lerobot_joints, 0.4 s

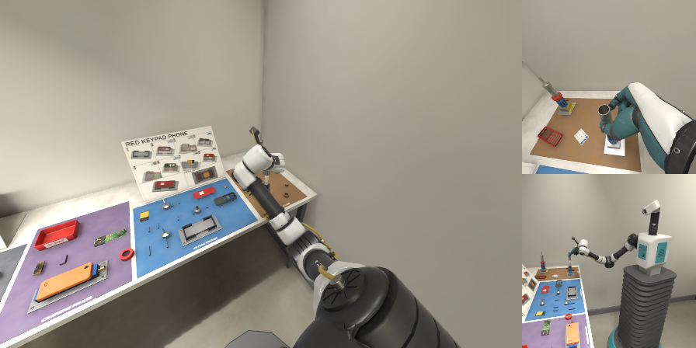R joints 27 31 99 -18 -98 113, 510 -535 218, 64 -24 -73, -37 -93 -2, 10, tips 15 28 124, 15 61 125, 7 45 63, -10 43 56, -22 42 51. Torso joints 344. Base. Head -43 35. Camera 75 -66 638, 57 -56 -59, -69 -73 2
{"j1.pos": 27.4, "j2.pos": 31.0, "j3.pos": 99.4, "j4.pos": -18.3, "j5.pos": -98.4, "j6.pos": 113.0, "grip.pos": 11, "thumb_x.pos": 15.0, "thumb_y.pos": 27.6, "thumb_z.pos": 124.0, "index_x.pos": 15.5, "index_y.pos": 60.8, "index_z.pos": 125.1, "middle_x.pos": 6.5, "middle_y.pos": 45.0, "middle_z.pos": 62.6, "ring_x.pos": -9.9, "ring_y.pos": 43.3, "ring_z.pos": 55.6, "little_x.pos": -21.7, "little_y.pos": 41.6, "little_z.pos": 51.1, "t1.pos": 343.8, "forward.pos": 0.0, "left.pos": 0.0, "turn_left.pos": 0.0, "pan.pos": -43.4, "tilt.pos": 34.7}

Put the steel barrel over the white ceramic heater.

{"j1.pos": 26.8, "j2.pos": 30.9, "j3.pos": 98.8, "j4.pos": -18.2, "j5.pos": -97.4, "j6.pos": 113.8, "grip.pos": 0, "thumb_x.pos": 16.3, "thumb_y.pos": 42.6, "thumb_z.pos": 120.0, "index_x.pos": 17.9, "index_y.pos": 46.3, "index_z.pos": 120.1, "middle_x.pos": 6.5, "middle_y.pos": 45.0, "middle_z.pos": 62.5, "ring_x.pos": -10.1, "ring_y.pos": 43.6, "ring_z.pos": 55.4, "little_x.pos": -21.1, "little_y.pos": 40.8, "little_z.pos": 51.3, "t1.pos": 343.9, "forward.pos": 0.0, "left.pos": -0.1, "turn_left.pos": 0.0, "pan.pos": -43.4, "tilt.pos": 34.7}
